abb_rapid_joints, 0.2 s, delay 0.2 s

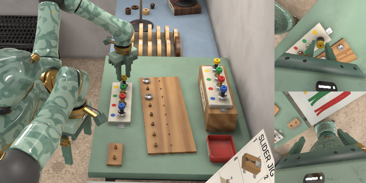R joints 147 8 -86 107 164 -106 133, 348 32 231, 0 0 -100, 0 -100 0, 110. L joints 43 138 -61 114 144 -64 140, 272 589 72, 0 0 -100, 56 83 0, 33. Torso joints 158. Base. Camera 746 -656 1014, -25 75 -61, 95 32 1
T_ROB_R: MoveAbsJ [147.4,8.2,-86.2,106.8,163.5,-105.8,132.5], vmax, fine, tool0;
T_ROB_R: g_MoveTo 110.0;
T_ROB_L: MoveAbsJ [42.6,137.5,-61.0,113.6,143.6,-64.1,140.3], vmax, fine, tool0;
T_ROB_L: g_MoveTo 32.7;
Set_torso [157.7];
Set_base [0.0,0.0,0.0];

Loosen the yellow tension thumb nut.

T_ROB_L: MoveAbsJ [57.6,131.6,-62.9,113.4,137.0,-77.9,100.2], vmax, fine, tool0;
Set_base [0.2,-0.1,0.0];
